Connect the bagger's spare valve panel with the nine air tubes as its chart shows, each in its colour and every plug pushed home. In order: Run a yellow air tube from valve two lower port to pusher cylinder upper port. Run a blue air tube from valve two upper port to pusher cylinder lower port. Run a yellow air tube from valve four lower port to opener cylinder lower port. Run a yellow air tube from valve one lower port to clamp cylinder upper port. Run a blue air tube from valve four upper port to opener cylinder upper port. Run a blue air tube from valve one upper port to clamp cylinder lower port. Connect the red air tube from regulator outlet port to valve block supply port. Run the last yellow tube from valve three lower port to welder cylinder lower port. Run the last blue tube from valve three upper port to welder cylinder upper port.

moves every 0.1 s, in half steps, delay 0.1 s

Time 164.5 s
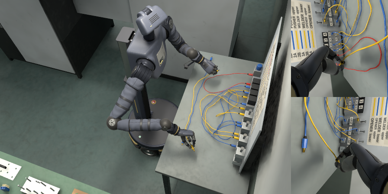C555 R527897428534570437588500548001t516535624i516559626m507545563r489543556l478542551e412859453 L579889559568569523469499595001t516464624i516441626m506455563r490457556l478459551e528898635

R552500486501466498500t501514495i502485495 L532504427497536500500
R552500486500466500500e561392428 L533506430497534500500
R540500489500476500500e554410448 L524508449500526500500
R526500494501486498500e541442470 L517506466500516500500
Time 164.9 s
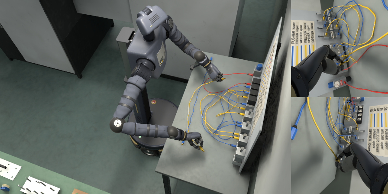C555 R539897425548570447574500567001t516536624i516559626m507545563r490543556l478542551e424838439 L586890544572570506492499600001t516464624i516441626m506455563r490457556l478459551e536894631

R522502501503486500500t500511497i502487496e538454478 L511506474497512500500
R518498496500488500500t500507498i501492497 L510506475497512500500t501490496i502511496
R513498485497492500500t500506499i501493498e516494494 L513506475500512500500t501493498i501507498
R518500488500490500500t500506498m500500501r500500501l501499501e505542503 L515506472500512500500m500501501r500500501l501500501
